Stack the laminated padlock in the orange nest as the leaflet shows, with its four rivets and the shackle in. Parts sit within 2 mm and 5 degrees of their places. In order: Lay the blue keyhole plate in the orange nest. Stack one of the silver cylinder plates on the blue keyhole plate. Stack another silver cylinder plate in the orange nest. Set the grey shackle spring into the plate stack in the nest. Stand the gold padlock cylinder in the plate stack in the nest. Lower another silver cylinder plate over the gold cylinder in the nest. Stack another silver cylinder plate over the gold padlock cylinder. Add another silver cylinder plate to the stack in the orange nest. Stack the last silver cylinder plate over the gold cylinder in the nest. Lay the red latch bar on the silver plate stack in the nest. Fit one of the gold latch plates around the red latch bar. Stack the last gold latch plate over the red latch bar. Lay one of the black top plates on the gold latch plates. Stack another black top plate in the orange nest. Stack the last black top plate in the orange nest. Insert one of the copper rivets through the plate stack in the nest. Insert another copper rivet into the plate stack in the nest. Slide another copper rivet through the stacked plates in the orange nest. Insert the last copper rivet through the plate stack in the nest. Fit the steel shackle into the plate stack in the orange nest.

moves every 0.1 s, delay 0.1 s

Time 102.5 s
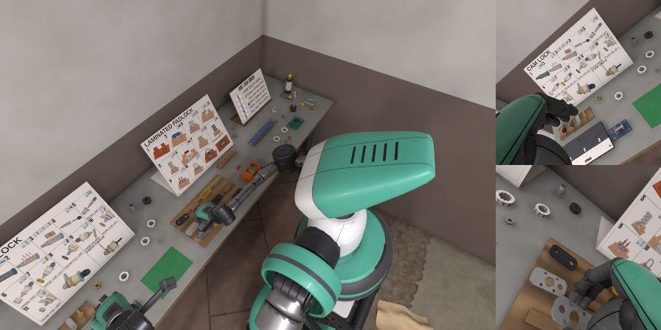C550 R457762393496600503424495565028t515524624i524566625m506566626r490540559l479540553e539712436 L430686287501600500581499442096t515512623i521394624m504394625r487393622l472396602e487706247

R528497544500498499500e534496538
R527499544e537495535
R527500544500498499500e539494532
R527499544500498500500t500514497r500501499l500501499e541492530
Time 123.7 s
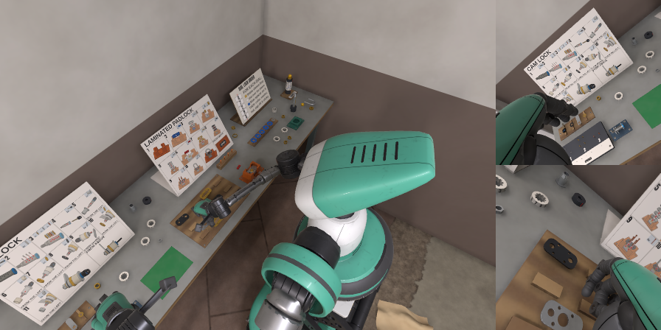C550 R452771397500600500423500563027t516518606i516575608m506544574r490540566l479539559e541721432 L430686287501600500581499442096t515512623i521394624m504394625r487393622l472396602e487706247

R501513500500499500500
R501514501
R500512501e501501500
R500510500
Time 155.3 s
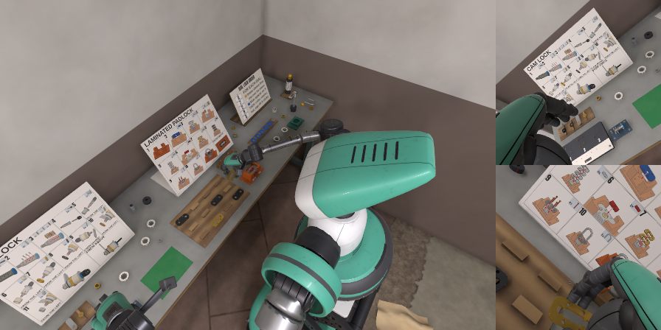C550 R484761454496600502413496549027t515524625i524565626m507567625r490541557l478541552e593705464 L430686287501600500581499442096t515512623i521394624m504394625r487393622l472396602e487706247

R540500525500506499500
R534504521500505499500
R526508516500504500500
R516511510500503500500
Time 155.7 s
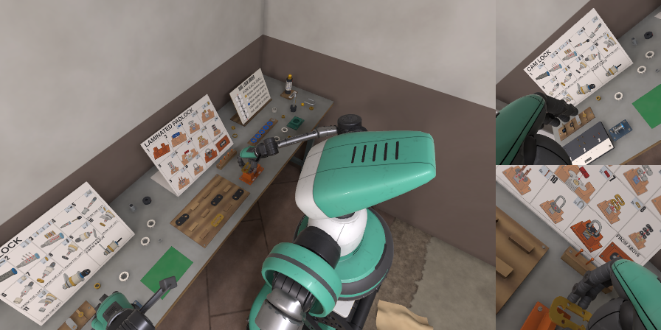C550 R500762464496600502417496556027t515524625i524565626m507567625r490543556l478542551e607701463 L430686287501600500581499442096t515512623i521394624m504394625r487393622l472396602e487706247

R508511504
R503508501
hold
hold
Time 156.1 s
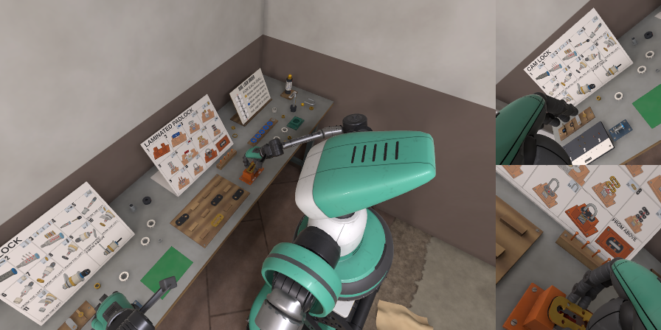C550 R503766466496600502418496557027t515524625i524565626m507567625r490543556l478542551e608701463 L430686287501600500581499442096t515512623i521394624m504394625r487393622l472396602e487706247

hold
hold
R500500501499503501500
R500500501499505501500
R500501500499503501500
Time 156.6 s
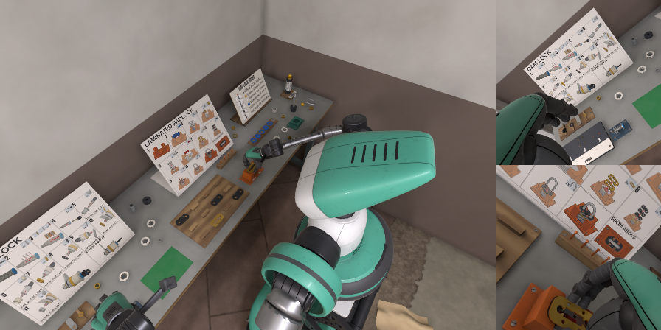C550 R503766466496600502420495560027t515524625i524565626m507567625r490543556l478542551e608701463 L430686287501600499581499442096t515512623i521394624m504394625r487393622l472396602e487706247

hold
R500502500
R500502500
R500503500
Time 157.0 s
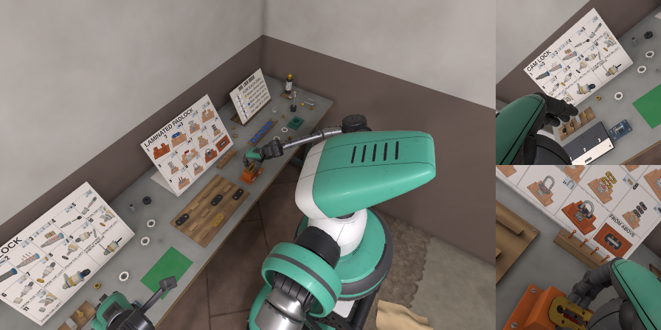C550 R503767466495600501421495561027t515524625i524565626m507567625r490543556l478542551e608702463 L430686287501600500581499442096t515512623i521394624m504394625r487393622l472396602e487706247

R500503500
R501503500
R501502500
hold
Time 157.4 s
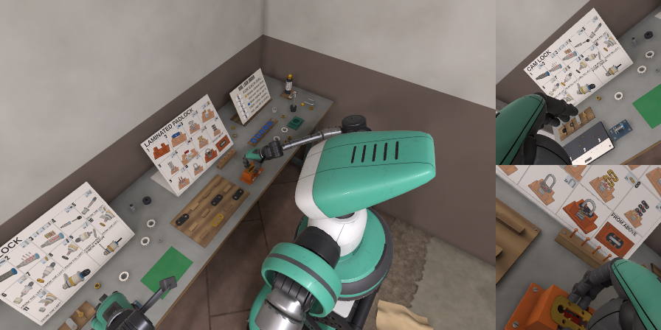C550 R503768466495600501421495561027t515524625i524566626m507567625r490543556l478542551e608702463 L430686287501600500581499442096t515512623i521394624m504394625r487393622l472396602e487706247

R500501500
hold
hold
Rt502515496i499488496m500498500
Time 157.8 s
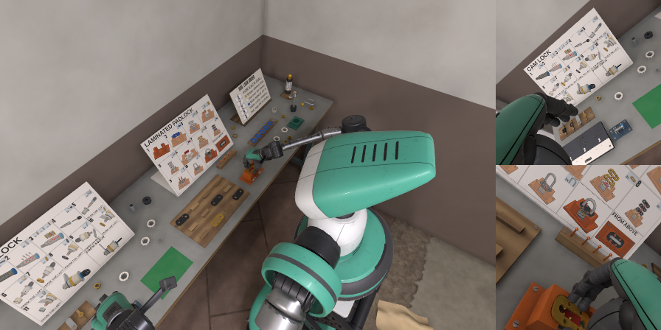C550 R503768466495600501421495561026t515525624i524566627m506565624r490543556l478542551e608702463 L430686287501600500581499442096t515512623i521394624m504394625r487393622l472396602e487706247

hold
R500497500
R500495500
R500494500m499496499
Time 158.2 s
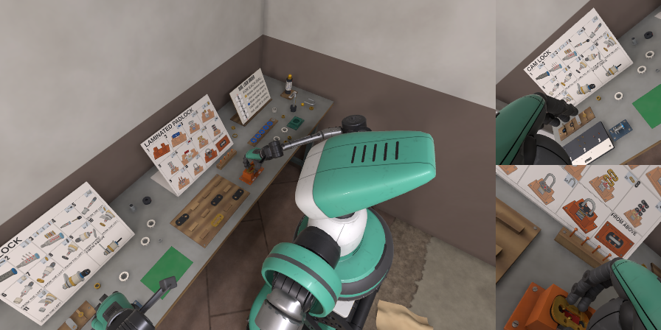C550 R503767466495600501421495561010t516535622i523556623m506563624r490543556l478542551e608702463 L430686287501600500581499442096t515512623i521394624m504394625r487393622l472396602e487706247

R500494500t500505499i499498500m500497499r499501500
R500495500m500497499
Rt499502500i500499500
Rt500503500i500497500m500497500
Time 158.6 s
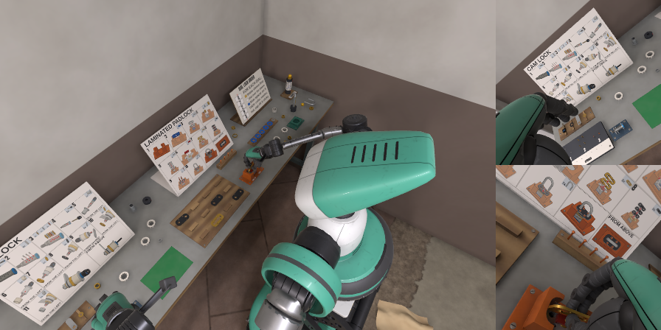C550 R503766466495600501421495561003t516539621i523555623m506560623r490543556l478542551e608701463 L430686287501600500581499442096t515512623i521394624m504394625r487393622l472396602e487706247

hold
Rt500504500i500496500m500497500
R500495500t500505499i499496499
R501490501t500506498i499495498m500497499
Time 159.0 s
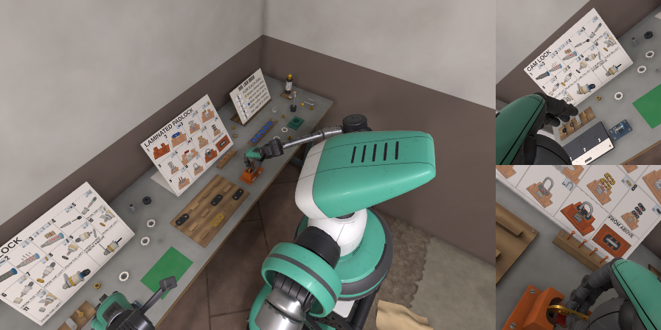C550 R503765466495600501421495561001t516540622i523553624m506558624r490543556l478542551e608701463 L430686287501600500581499442096t515512623i521394624m504394625r487393622l472396602e487706247

R503484506501501501500t501506498i499494498m500497499
R505482513502501502500t501506498
R509487521503501503500
R513497528504502504500t501507498
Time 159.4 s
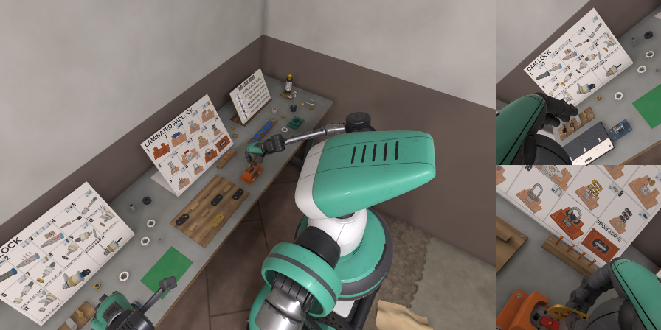C550 R505759471492600504421492561000t516540622i523552624m506557623r490543556l478542551e612698463 L430686287501600500581499442096t515512623i521394624m504394625r487393622l472396602e487706247

R516505533505503505500
R516508535506502505500
R516511534506502505500i499494498m499497499
R515513531506502505500
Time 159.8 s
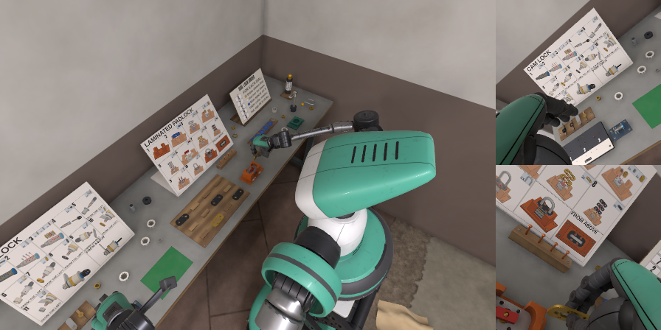C550 R511762486486598512425481563000t516541622i523552624m506557624r490543556l478542551e619695461 L430686287501600500581499442096t515512623i521394624m504394625r487393622l472396602e487706247

R512516524505502505500
R508519516504502504500t502508497
R504518508503501503500
R501514503502501502500
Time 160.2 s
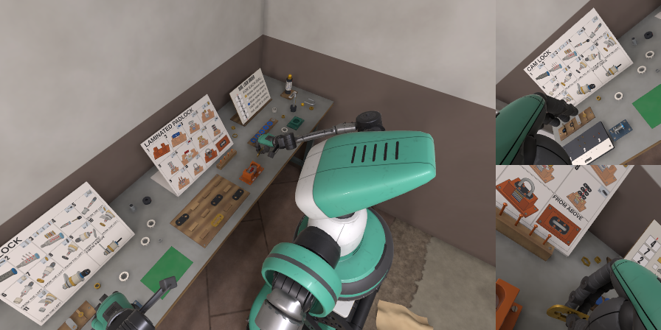C550 R515769494480596518428473564000t516540622i524552625m506557624r490543556l478542551e620696460 L430686288501600500581499442096t515512623i521394624m504394625r487393622l472396602e487706247

R501508501
hold
hold
hold
hold
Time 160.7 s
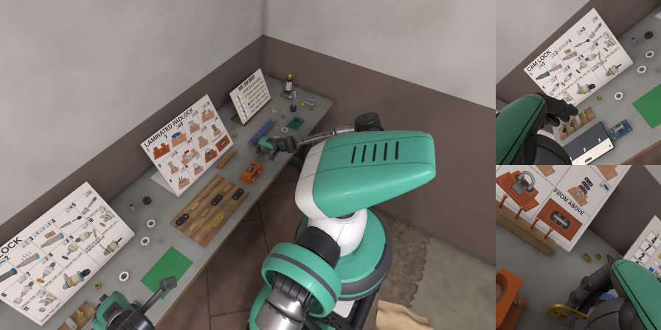C550 R515772494480596519428472564000t516541622i524552625m506557624r490543556l478542551e620697460 L430686287501600500581499442096t515512623i521394624m504394625r487393622l472396602e487706247

Ri498493497
R499499500
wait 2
R500501500
R500502500
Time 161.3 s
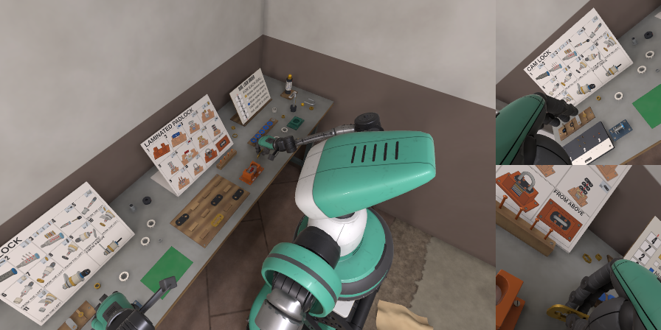C550 R515772494480596519428472564000t516540622i524552625m506557624r490543556l478542551e620697460 L430686287501600500581499442096t515512623i521394624m504394625r487393622l472396602e487706247

R500503500
R500504500
R500505500
R500506500t502509497m501498500e498499501
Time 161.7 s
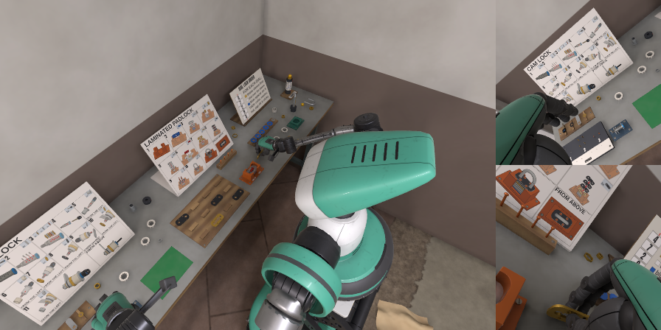C550 R515773494480596519428472564000t516540622i524552625m506557624r490543556l478542551e619698460 L430686287501600500581499442096t515512623i521394624m504394625r487393622l472396602e487706247

R501505499
R500504500
hold
R500503500i498492497m499497499
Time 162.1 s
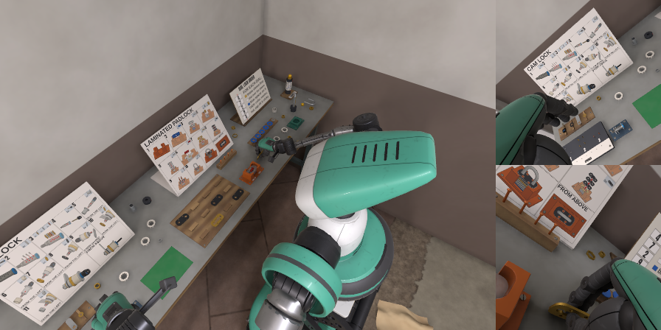C550 R515775494480596519428472564000t517543622i523550624m507556624r490543556l478542551e618698460 L430686287501600500581499442096t515512623i521394624m504394625r487393622l472396602e487706247

Rt502506498m499496498
Rt502504499i499496499m499497499
R501499501499500498500t501502500i500499500m501500500
R501500501497500497500t500500499i500501500m501502501
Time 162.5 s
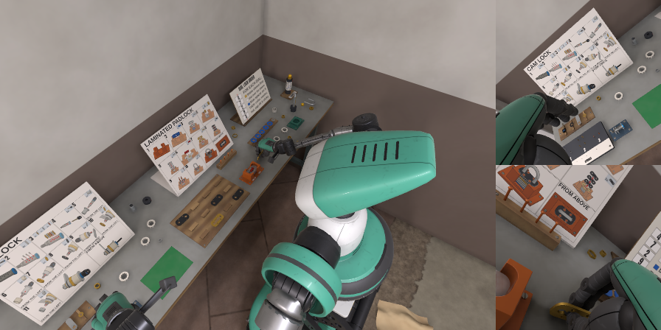C550 R515776494481596519428473564000t517543622i523550624m506555624r490543556l478542551e618698460 L430686287501600500581499442096t515512623i521394624m504394625r487393622l472396602e487706247

R501500501496500496500t500499499i500501499m501503500
R501500501496500496500t500501499i500499499m500500499
R501500501496500496500t500501500i500500499m500501500
R501501500496500496500t500497500i500503500m500503500
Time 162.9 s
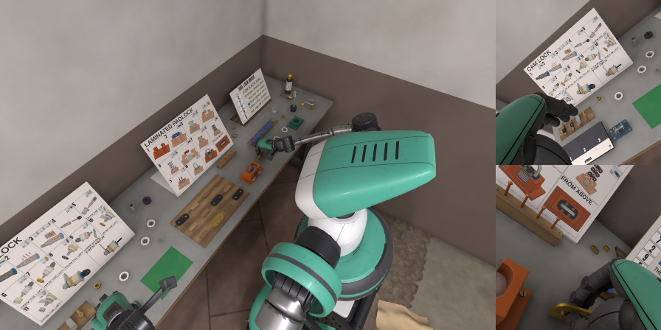C550 R515776494486598513427481565000t516542622i523551624m507557624r490543556l478542551e617697461 L430686287501600500581499442096t515512623i521394624m504394625r487393622l472396602e487706247

R501501500496500496500t500487502i501514501m500510501r500499502l500499501
R501501501496500496500t499489502i501512501m500504501r500500503
R501500501497500496500t499488502i500512501m500507501r500498505l501498505
R501499501497500496500t499495501i500505501m500503500r500500504l501499504
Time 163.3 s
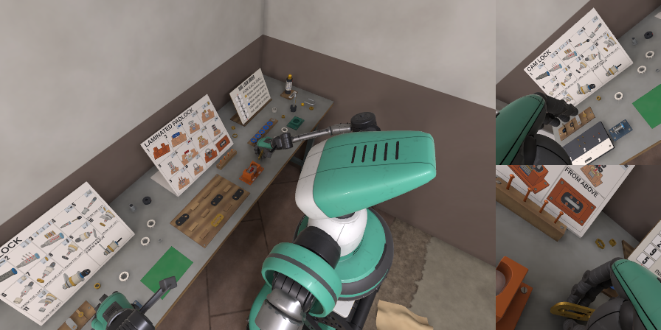C550 R516776494492599508426489566018t516531623i524564624m507564625r490543559l478540552e616697461 L430686287501600499581499442096t515512623i521394624m504394625r487393622l472396602e487706247

R501500501496500496500t499491501i500508501m499508500r500498506
R501500501496500496500t500496500i500502500m499503500l500500502
R500500501496500496500t500492500i500507500m500507500
R500500501496500496500t500489500i500510500m500510500r500500502l500500502
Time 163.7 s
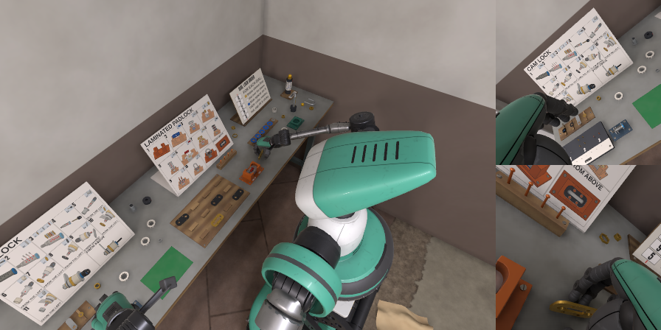C550 R517777494498600502425497566032t515523624i524569625m506570625r490541565l478540556e614697462 L430686287501600500581499442096t515512623i521394624m504394625r487393622l472396602e487706247

Rt500491500r500500501
Rl501500502
R501498500500498500500
R501495500500495500500
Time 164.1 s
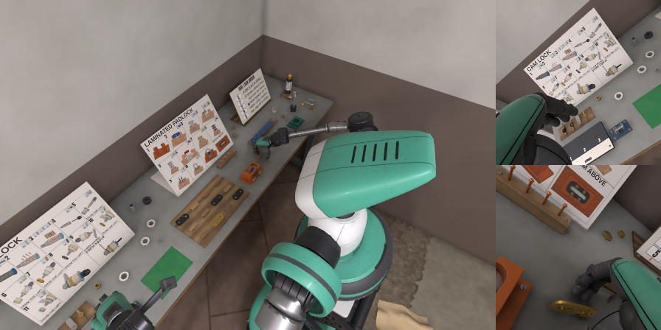C550 R517776494500600500425500566050t515515624i524579625m506579625r490541566l479540558e614697462 L430686287501600500581499442096t515512623i521394624m504394625r487393622l472396602e487706247

R500493500500493500500l500500501
R500492499500491500500
R500492499500490500500l500499501
R500492499500491500500
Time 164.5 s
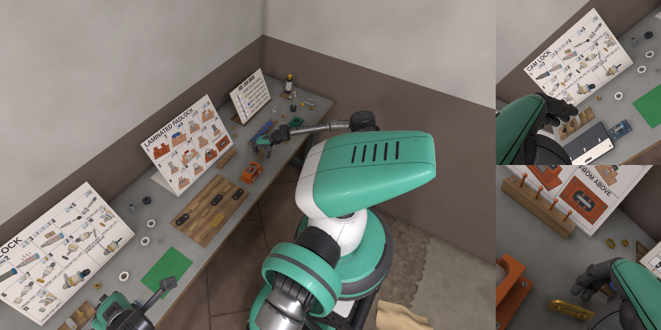C550 R517773494500600500417500556050t515514624i524579625m506580625r490541566l478539559e615696462 L430686287501600500581499442096t515512623i521394624m504394625r487393622l472396602e487706247

R499494499500493500500
R498496499500495500500
hold
R499500499
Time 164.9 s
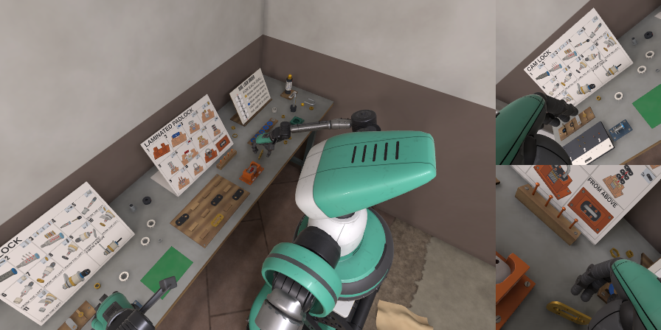C550 R516771494500600500413500549050t515514624i524579625m506580625r490541566l478539560e615695462 L430686287501600500581499442096t515512623i521394624m504394625r487393622l472396602e487706247

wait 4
R501500500
hold
hold
hold
R505501496
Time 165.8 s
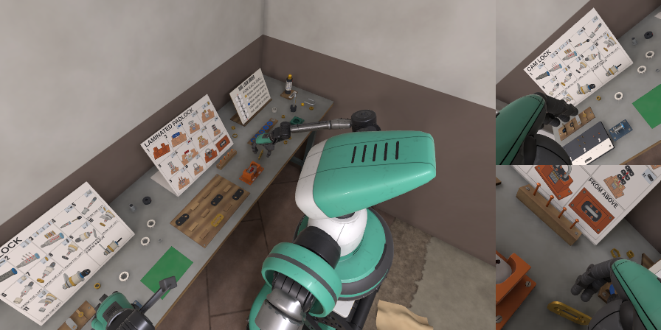C550 R516772494500600500413500549050t515514624i524579625m506580625r490541566l478539560e615695462 L430686287501600500581499442096t515512623i521394624m504394625r487393622l472396602e487706247

R510501493
R512501492
R509500494500499500500
R503501498499496500500
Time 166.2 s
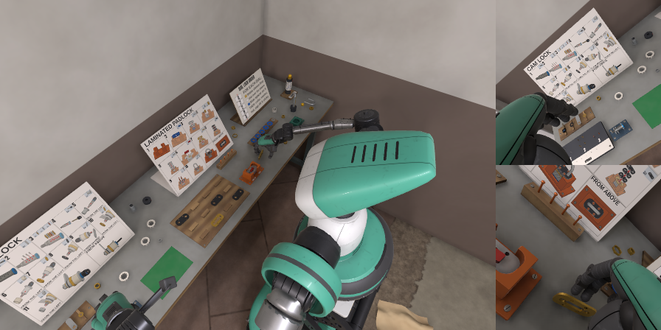C550 R520772491500600500413500549050t515514624i524579625m506580625r490541566l478539560e619693461 L430686287501600500581499442096t515512623i521394624m504394625r487393622l472396602e487706247

R498501503499494500500
R495501506500493500500
R495501506500493500500
R497500504
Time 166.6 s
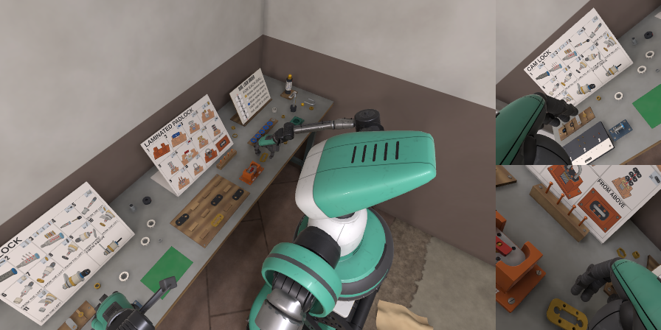C550 R519773492500600500409500542050t515514624i524579625m506580625r490541566l478539560e617694461 L430686288501600499581499442096t515512623i521394624m504394625r487393622l472396602e487706247

R499499501500498500500
hold
hold
R500500500
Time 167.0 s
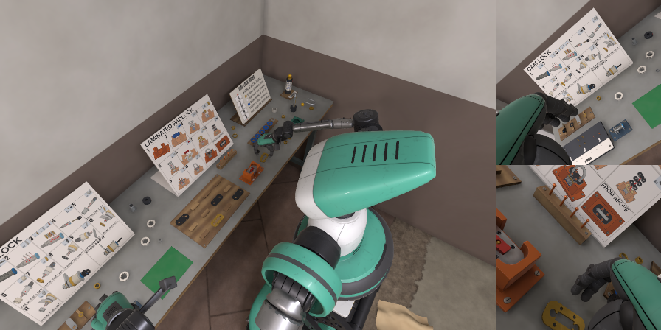C550 R519773493500600500408500539050t515514624i524579625m506580625r490541566l478539560e617694461 L430686287501600500581499442096t515512623i521394624m504394625r487393622l472396602e487706247

Rt500497501i499504501m500495499
Rt500489502i497513502m499483489
Rt500480500i495521500m499469471
Rt500479498i494520498m500470458
Rt500484497i494513496m501484464
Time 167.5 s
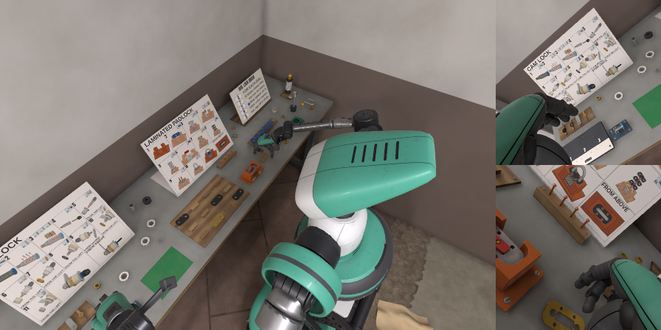C550 R519773493500600500408500539063t515496625i519600626m505549597r490541566l478539560e617694461 L430686287501600500581499442096t515512623i521394624m504394625r487393622l472396602e487706247

Ri496506498m501495479
Rm500499491
hold
hold
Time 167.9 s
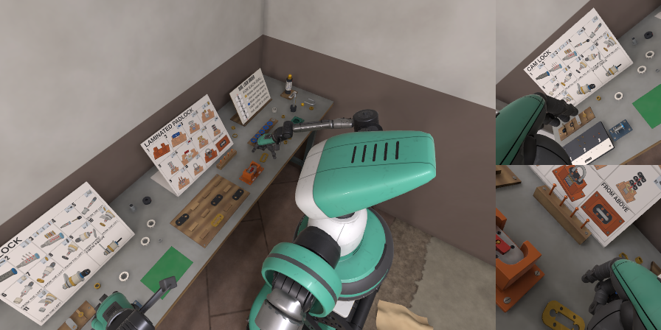C550 R519773493500600500408500539072t515488623i515606624m506544575r490541566l478539560e617694461 L430686287501600500581499442096t515512623i521394624m504394625r487393622l472396602e487706247

hold
Rt500512502i500495502
Rt500516501i500489502
Rt500516497i500489501
Rt500512491i500488498
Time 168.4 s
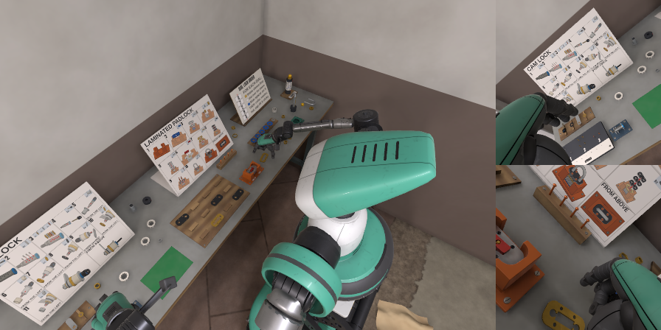C550 R519773493500600500408500539052t515503624i515595626m506543575r490541566l478539560e617694461 L430686287501600500581499442096t515512623i521394624m504394625r487393622l472396602e487706247

Rt501513483i500490491
Ri500488484
Ri501489485
Rt500504497i500497493
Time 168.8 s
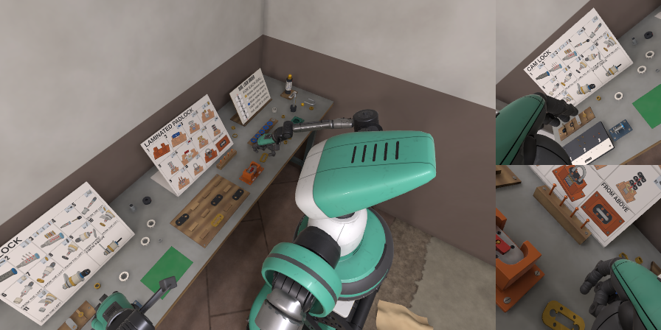C550 R519773493500600500408500539031t516516607i516579611m506543575r490541566l478539560e617694461 L430686287501600500581499442096t515512623i521394624m504394625r487393622l472396602e487706247

Ri500496497
Ri500499500
Rt500504499i500496498m501500497r500500498l501501498
Rt500500499i500502500m501500500r500500501l501500500
